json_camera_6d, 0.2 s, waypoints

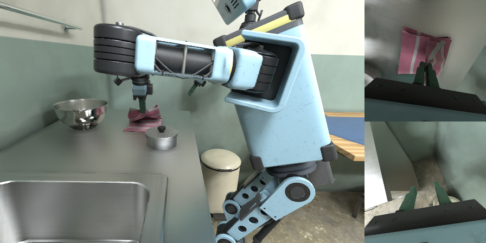R 51 -184 1235, -56 75 36, 12 -36 93, 45. L -166 -50 819, -4 83 56, -3 -56 83, 7. Base. Camera 1205, 3 -95 -32
{"right": {"position": [0.051, -0.184, 1.235], "rotation": [-0.823, -0.557, -0.112, 0.117, -0.359, 0.926], "gripper": 0.045}, "left": {"position": [-0.166, -0.050, 0.819], "rotation": [-0.999, -0.015, -0.049, -0.032, -0.561, 0.827], "gripper": 0.007}, "base": [0.000, 0.000, 0.000]}

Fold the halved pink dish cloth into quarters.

{"right": {"position": [0.050, -0.184, 1.235], "rotation": [-0.824, -0.555, -0.114, 0.114, -0.359, 0.926], "gripper": 0.045}, "left": {"position": [-0.164, -0.003, 0.797], "rotation": [-0.999, -0.015, -0.050, -0.028, -0.646, 0.763], "gripper": 0.000}, "base": [0.000, 0.000, 0.000]}
